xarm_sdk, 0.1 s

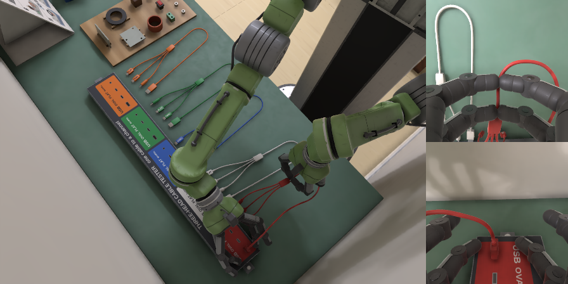R 632 59 58, 18 88 -45, 98 -21 -2, 89, tips 18 -47 147, 18 58 147, -18 30 151, -18 -27 149. L 414 45 86, 0 0 -100, 32 95 0, 0, tips 19 8 131, 18 -5 131, -18 -6 132, -18 8 132. Base. Camera 782 -5 980, -32 -17 -93, -61 79 6
right.set_servo_cartesian([632.1, 58.9, 57.8, -177.7, -63.4, 75.9])
right.set_gripper_position(603)
right.move_thumb(18.4, -47.3, 146.7)
right.move_index(18.4, 58.2, 146.8)
right.move_middle(-18.4, 29.6, 151.2)
right.move_ring(-18.4, -27.0, 148.7)
left.set_servo_cartesian([413.9, 44.8, 86.1, -179.8, 0.1, 161.6])
left.set_gripper_position(0)
left.move_thumb(18.6, 8.3, 131.3)
left.move_index(18.4, -4.9, 131.4)
left.move_middle(-18.4, -6.2, 131.7)
left.move_ring(-18.4, 7.7, 131.7)
base.move(0.0, 0.0, 0.0)

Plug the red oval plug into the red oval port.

right.set_servo_cartesian([630.3, 59.8, 54.8, -176.7, -63.2, 75.1])
right.set_gripper_position(592)
right.move_thumb(18.4, -45.6, 147.1)
right.move_index(18.4, 57.3, 146.8)
right.move_middle(-18.4, 19.4, 150.8)
right.move_ring(-18.4, -26.7, 148.6)
left.set_servo_cartesian([414.8, 44.5, 87.5, -179.8, 0.1, 161.6])
left.move_thumb(18.7, 0.9, 126.1)
left.move_index(18.4, 6.1, 124.2)
left.move_middle(-18.4, 6.0, 124.1)
left.move_ring(-18.4, -3.7, 124.9)
base.move(0.1, 0.1, 0.0)
